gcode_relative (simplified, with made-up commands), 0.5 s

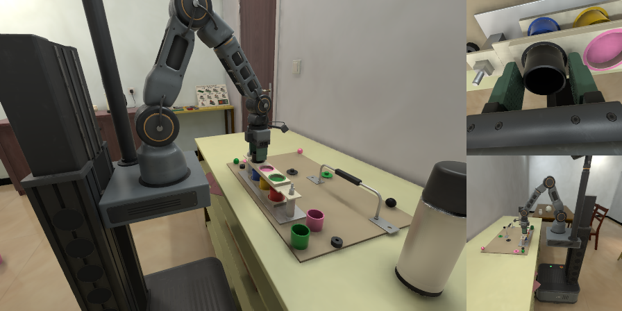R 401 47 885, 0 0 -100, 0 -100 0, 54. Base. Camera 90 -632 1181, 28 89 -37, 95 -31 -4

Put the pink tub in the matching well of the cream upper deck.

G91 G1 X3.4 Y-20.3 Z37.2 A0.0 B-0.1 C-1.8 S59.5
